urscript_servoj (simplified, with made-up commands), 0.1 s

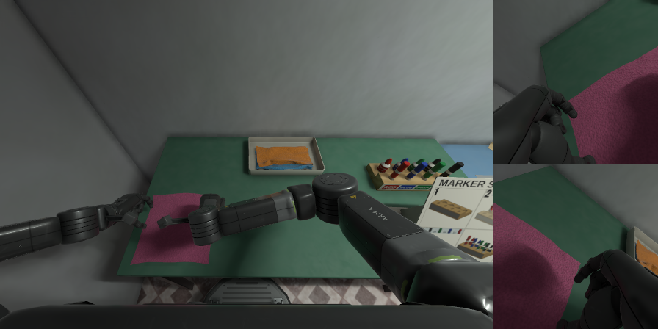R joints 55 0 -101 99 16 -89 104, 328 132 60, 0 8 -100, 100 5 1, 37, tips 15 11 125, 15 83 125, 7 43 74, -10 40 66, -22 39 59. L joints 53 84 -100 121 13 -31 86, 329 342 62, 0 -14 -99, -100 0 0, 37, tips 15 -11 124, 16 -83 126, 7 -43 74, -10 -40 66, -22 -39 60. Torso joints 393. Base. Head 0 52. Camera 66 4 678, 62 0 -79, 0 -100 0
right: servoj([0.9677, 0.0006, -1.7609, 1.7242, 0.2871, -1.5610, 1.8073])
right: rq_move(158)
right: set_thumb([0.015, 0.011, 0.125])
right: set_index([0.015, 0.083, 0.125])
right: set_middle([0.007, 0.043, 0.074])
right: set_ring([-0.010, 0.040, 0.066])
right: set_little([-0.022, 0.039, 0.059])
left: servoj([0.9307, 1.4681, -1.7384, 2.1112, 0.2196, -0.5379, 1.4953])
left: rq_move(156)
left: set_thumb([0.015, -0.011, 0.124])
left: set_index([0.016, -0.083, 0.126])
left: set_middle([0.007, -0.043, 0.074])
left: set_ring([-0.010, -0.040, 0.066])
left: set_little([-0.022, -0.039, 0.060])
set_torso([0.393])
set_base([0.000, 0.000, 0.0000])
set_head([0.0014, 0.9066])

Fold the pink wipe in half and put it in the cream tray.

right: servoj([0.9312, -0.0192, -1.7781, 1.6891, 0.2699, -1.5448, 1.8178])
right: rq_move(157)
right: set_middle([0.006, 0.043, 0.074])
right: set_little([-0.021, 0.039, 0.060])
left: servoj([0.8865, 1.4638, -1.7481, 2.0805, 0.1484, -0.5054, 1.5532])
left: set_middle([0.007, -0.043, 0.073])
left: set_little([-0.021, -0.039, 0.060])
set_base([0.000, 0.000, 0.0002])
